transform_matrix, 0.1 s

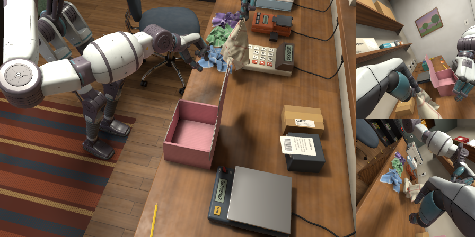R 666 -64 931, 55 14 -83, 10 97 23, 18, tips 22 31 154, 22 85 155, 9 54 93. L 767 66 1089, 7 -44 -89, -47 78 -42, 0, tips 10 -54 150, 27 -56 152, 9 -56 78. Base. Camera 1005 -1024 1743, -28 60 -75, 91 42 0
right matrix: -0.831 0.100 0.547 0.666 0.209 0.968 0.141 -0.064 -0.515 0.231 -0.825 0.931; gripper: 0.018; thumb: 0.022 0.031 0.154; index: 0.022 0.085 0.155; middle: 0.009 0.054 0.093
left matrix: -0.880 -0.470 0.070 0.767 -0.449 0.776 -0.444 0.066 0.154 -0.422 -0.893 1.089; gripper: 0.000; thumb: 0.010 -0.054 0.150; index: 0.027 -0.056 0.152; middle: 0.009 -0.056 0.078
base: 0.000 0.000 0.000

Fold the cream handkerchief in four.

right matrix: -0.789 -0.017 0.614 0.674 0.112 0.979 0.171 -0.056 -0.604 0.204 -0.770 0.935; thumb: 0.022 0.032 0.153; middle: 0.008 0.054 0.093
left matrix: -0.880 -0.470 0.070 0.768 -0.449 0.775 -0.444 0.066 0.155 -0.422 -0.893 1.089; thumb: 0.024 -0.069 0.146; index: 0.029 -0.043 0.146
